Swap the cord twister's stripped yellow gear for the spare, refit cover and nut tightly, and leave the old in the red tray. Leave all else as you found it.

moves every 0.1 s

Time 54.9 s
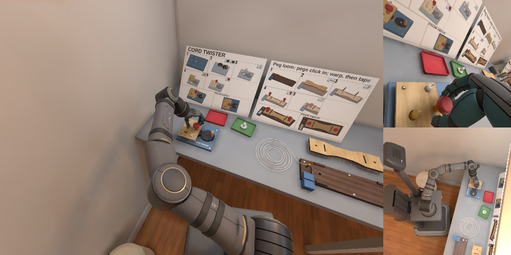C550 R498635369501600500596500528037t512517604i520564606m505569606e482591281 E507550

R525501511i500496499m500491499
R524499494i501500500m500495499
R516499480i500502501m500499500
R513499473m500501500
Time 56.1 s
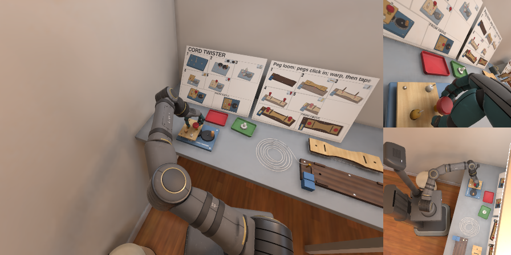C550 R498635369501600500596500528036t512517604i520563606m505567606e482591281 E507550

R526501511i500498499m500494499
R524500494
R516499480i500501500m500499500
R512499473
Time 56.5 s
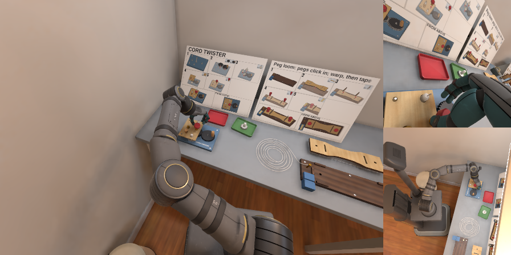C550 R505636369500600500596500528034t515515604i520561605m505561605e483590281 E507550

R505499474
R488500478t497505500
R475500490t499504500
R476500506t500501500
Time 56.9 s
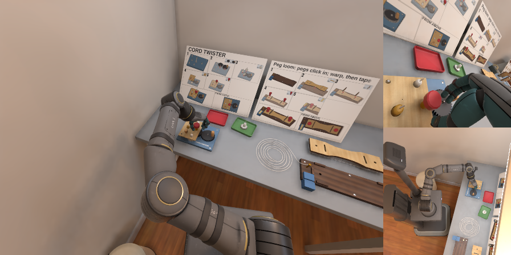C550 R502635362500600500596500529033t512516604i520562605m505562605e480588274 E507550

R491500516
R505500517
R510501512i500495500
R509500505i500496500
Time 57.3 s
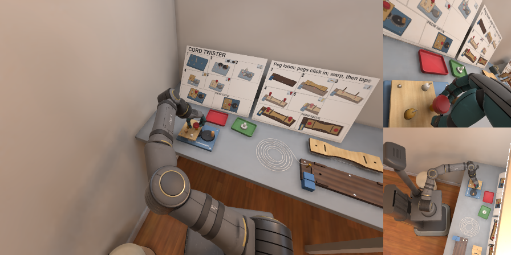C550 R501635366500600500596500528033t512517604i520563605m505562605e481590278 E507550

hold
Ri500500501
Ri500501500
hold
Rt500502500i500496500m500497500
Rt500505500i500495500m500495500
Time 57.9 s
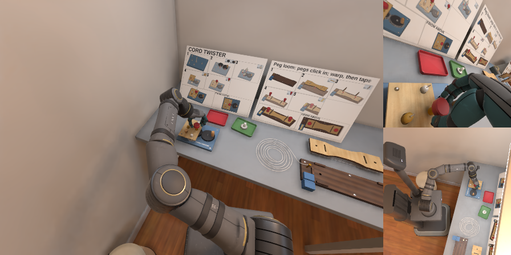C550 R502635367500600500596500528032t512517604i520562605m505561605e482589279 E507550

Ri500495500m500495500
Rt500504500i500494500m500495500
Rt500499500i500499500m500497500
Rt501505499i499497499m500498499
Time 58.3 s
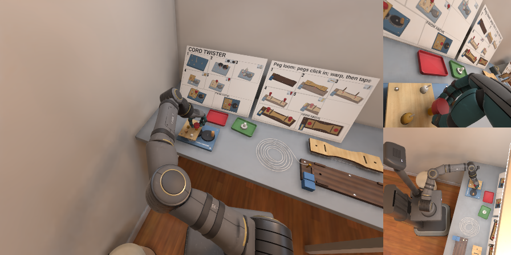C550 R502635367500600500596500528026t512518605i520557606m505557606e482589279 E507550

Rt501512497i499495498m500496498
Rt502517496i499493498m500494498
Ri499493498m500494498
R501498501i499492498
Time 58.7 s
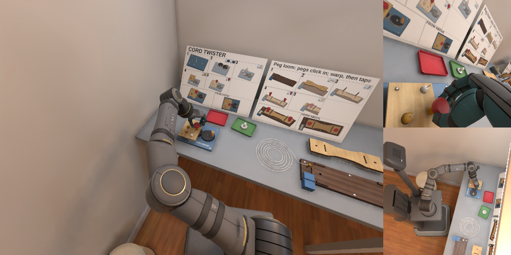C550 R502635367500600500596500528023t513521604i520557605m505556605e482590279 E507550

R501496501500499500500
R501496500500492500500
R501497500500483500500
R501498500500467500500e501476474
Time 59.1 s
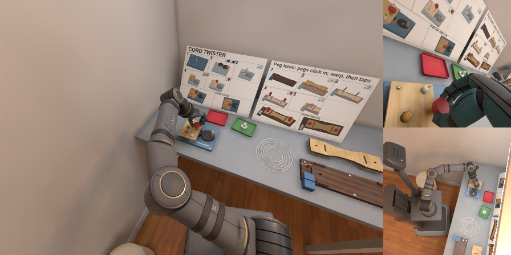C550 R502635367500600500592500538023t513521604i520557605m505556605e481588277 E507550

R501499500500456500500
R501498500500463500500
R501496499500478500500
R501493500
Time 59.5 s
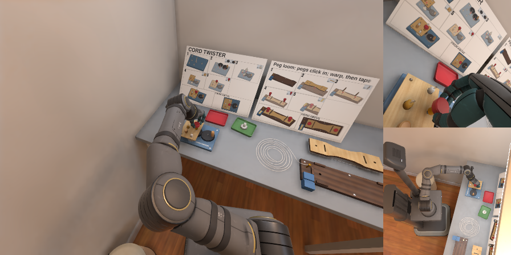C550 R502634367500600499572500570023t513521604i520557605m505556605e483579269 E507550

R501491500
R501492500
hold
hold
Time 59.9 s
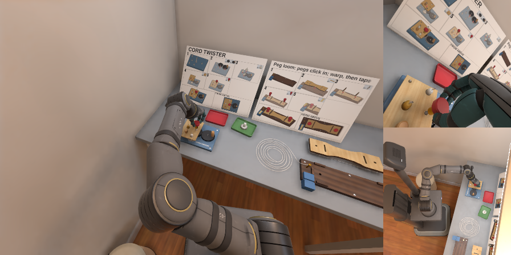C550 R502632367500600500571500570023t513521604i520557605m505556605e484578269 E507550

hold
R503494501
R507490503
R515488506
R524491508
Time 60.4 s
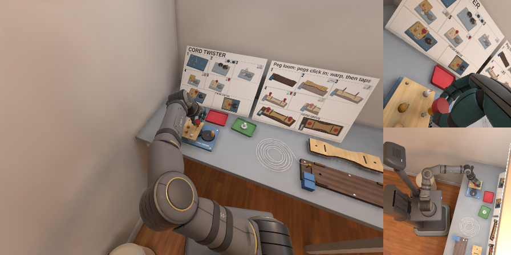C550 R504630368500600500572500570023t513521604i520557605m505556605e485577269 E507550

R534497512
R540504513
R539513513
R532520511
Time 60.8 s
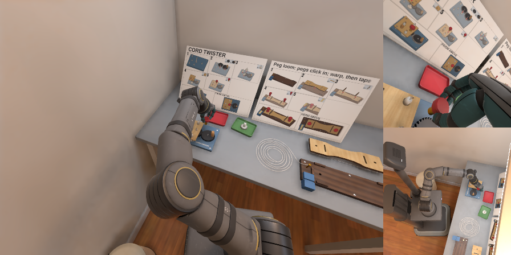C550 R515630371500600499572500570023t513521604i520557605m505556605e487575274 E507550

R521527507
R513530505
R507527502
R503521501
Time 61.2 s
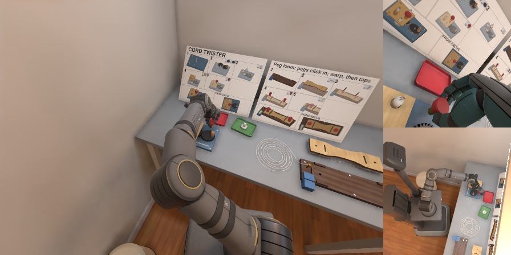C550 R521639373500600499572500570023t513521604i520557605m505556605e488577278 E507550

R502512500
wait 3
Rt500507498i499496499m500497499
Rt500501500i500500501m500500501
Rt500499500i500501500m500501500
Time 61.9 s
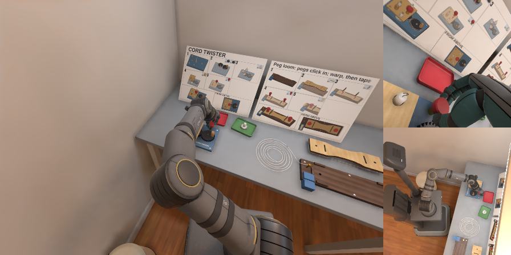C550 R521642373500600500572500570024t512520604i520558605m505556605e487578278 E507550

Rt500499500i500502500m500502500
Rt500498500i500502499m500502499
Rt500497500i500503500m500503500
Rt500493500i500506500m500507500
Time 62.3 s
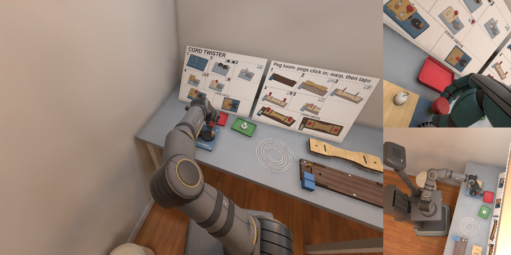C550 R521642373500600500572500570029t512518604i520560605m505559605e487578278 E507550

Rt500495500m500507500
hold
hold
hold
hold
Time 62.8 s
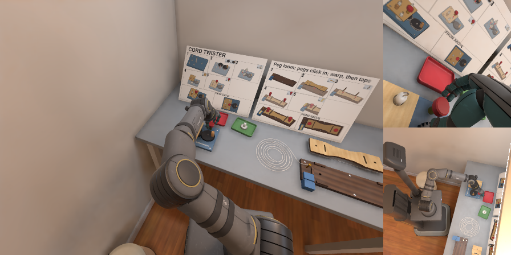C550 R521642373500600500572500570040t512513604i520565605m505566605e487578278 E507550

R501496500
R501488500
R500481500
R499477500
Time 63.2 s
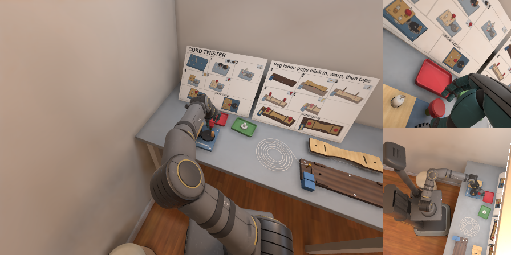C550 R521639373500600500572500570040t512513604i520565605m505566605e488577278 E507550

R494478498500502500500
R486480495500503500500
R474484491500504500500
R464488488500505500500
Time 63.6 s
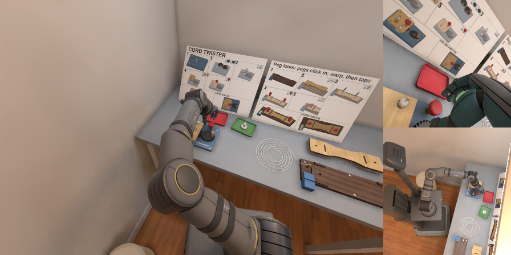C550 R515632372500600500574500568040t512513604i520565605m505566605e487576275 E507550

R455492485500505500500
R449496483500506500500
R450500483500506500500
R455502485500506501500
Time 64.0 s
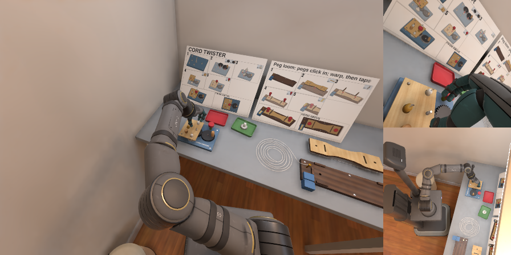C550 R499631367500600500578500562040t512513604i520565605m505566605e483580270 E507550

R464504488500504501500
R474506492500503501500
R484506495500502500500
hold
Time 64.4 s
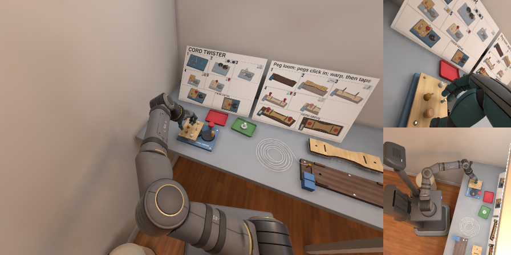C550 R491633364500600500580500560040t512513604i520565605m505566605e480584268 E507550

hold
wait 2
R501504500t500505500i500495500m500495500
R501510500
R501517500t500505500i500495500
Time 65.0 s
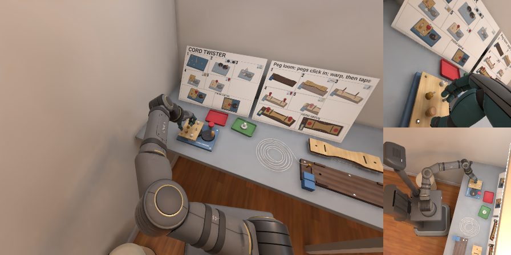C550 R490634364500600500581500559034t512516604i520562605m505563605e480585268 E507550

R501521500t501501500i500499500m500499500
R501520500t501506499i499497499m500498499
R501517500t501500500i500499500m500500501
R501511500t500505499i500496499m500497499
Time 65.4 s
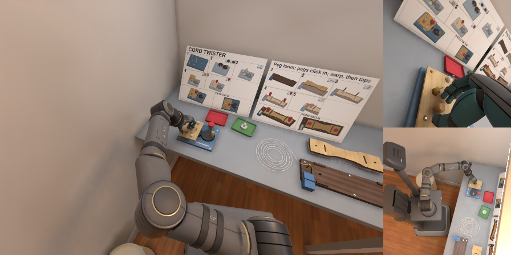C550 R490641364500600500580500559027t513520604i520559605m505560605e479587268 E507550

Rt500499500i500500501m500499500
Rt500503500i500499500
Rt500499501i500501501m500500501
Ri500501500
hold
Rt500505500i500494500m500495500
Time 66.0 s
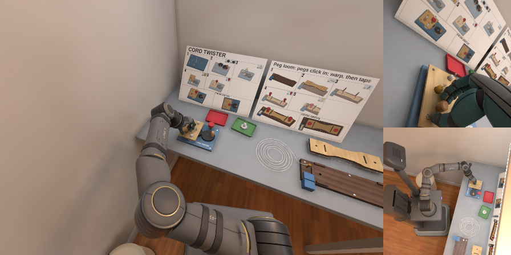C550 R490642364500600500581500559026t513520605i520559606m505559605e479588268 E507550

R501499501i500494500
Rt500506500i500494500m500495500
Rt500505500i500494500m500495500
Rt500504500i500494500m500495500
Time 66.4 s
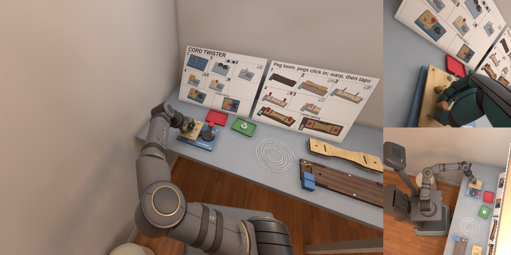C550 R490642364500600500581500559015t513526605i520552606m505554605e479588268 E507550

Rt500505500i500494500m500495500
Rt500500499i500498500m500495500
Ri500499499m500494499
Rt500506498i499495498m500498498
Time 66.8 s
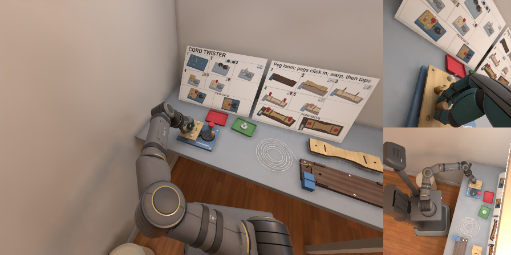C550 R490642364500600500581500559011t513525605i520549606m505549606e479588268 E507550

Rt501512497i499494498m500498498
R501497500t501511498i499495499m500500499
R501492500m500498499
R501485501
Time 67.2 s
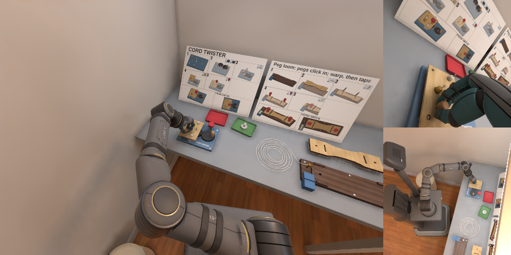C550 R490641364500600500581500559009t513528605i521549606m506550605e479587268 E507550

R501478501t500508498
R500474501
R500474500500498500500
R496478501500495500500
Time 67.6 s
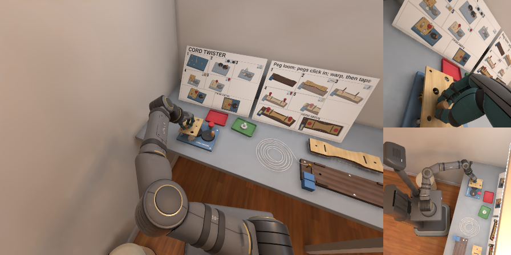C550 R490634364500600500580500559009t512528605i521549606m506550605e480585268 E507550

R489482503500491500500
R479487506500487501500
R470491508500483500500
R463494510500479500500
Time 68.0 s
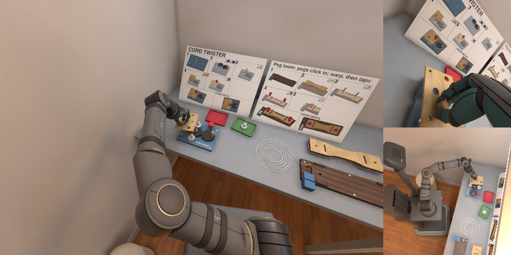C550 R484629365500600500572500569009t512528605i521549606m506550605e481582268 E507550

R460497511500477500500t502507498i499494498
R459501511500477501500
R459506511500477501500
R462513510500477501500
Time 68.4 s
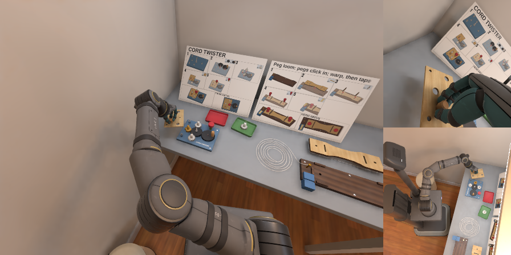C550 R471629369500600500552500585009t513528605i521549606m506550605e482582270 E507550

R467522509500476500500
R474530507500477500500t502509497m499496498
R482536505500477500500t502510497i498493497m499495498
R490538503500480501500
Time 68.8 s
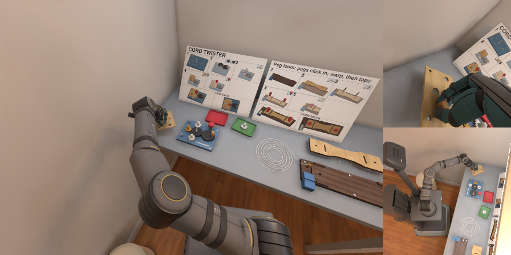C550 R461638372501600500528500596008t513528604i521549606m505549605e481584272 E507550

R495536501500486501500t502510497
R499529500500492501500
R501521500t502509498i498493498m500497499
R501513500t502507498i498494498m500498499
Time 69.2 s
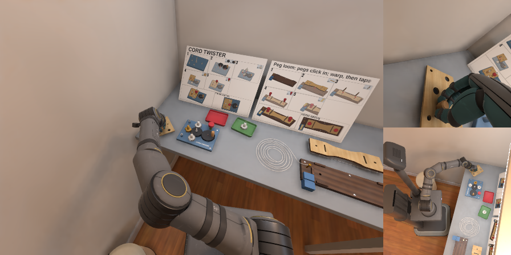C550 R459648372500600499516501599008t513528604i521549606m505549605e481585272 E507550

hold
Rt502508498
R501501500500500500500
Rt502510497
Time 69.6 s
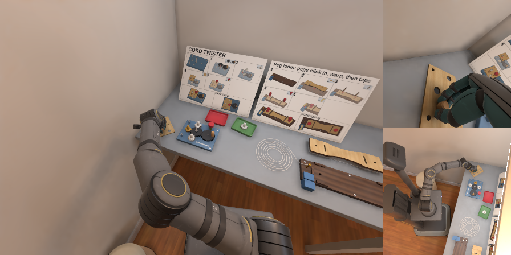C550 R459650372500600500515500599008t513527605i520548606m505549605e481585273 E507550

Rt502511497i498493498m500498499
Rt501509498i499495499
Rt500503500i500498500m500499500
R501499500t500499500i500500499m500501500
R501491500t500498500i500501500
R501482500500501500500t500498500i500502500m500502500
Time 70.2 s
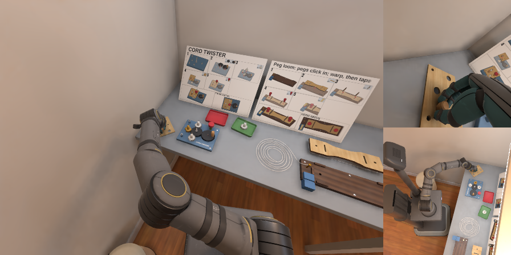C550 R459649372500600500515500599012t513525605i521550606m505550605e481585272 E507550

R503470501500505500500t500498500i500503500m500503500
R507463501500510500500t500495499i500507499m500506500
R515463501500516500500t500494499i499508499m500507500
R523467500500519500500t500496500
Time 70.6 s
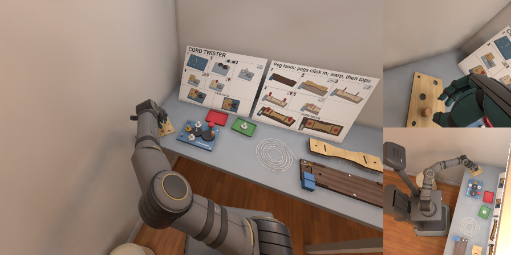C550 R462638372500600500526500596023t513521604i520557605m505556605e482583272 E507550

R533475500500522500500t500498500
R541482500500523500500m501502500
R547490500500524500500
R549496501500524500500
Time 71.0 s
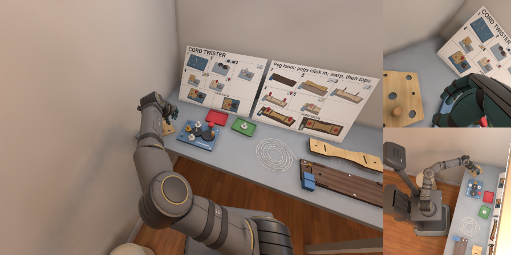C550 R475632372499600500550500586026t513520604i520559605m506558605e482582271 E507550

R549501501500524499500
R547504501500523499500
R540508500500520499500
R530512500500516500500
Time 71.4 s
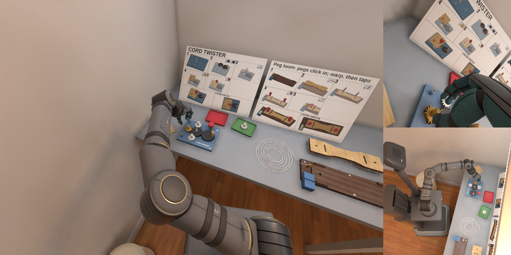C550 R489634372500600500570500571026t513520604i520559605m506559605e482584273 E507550

R518518500500510500500
R509522500499506500500
R503523500
R501521500
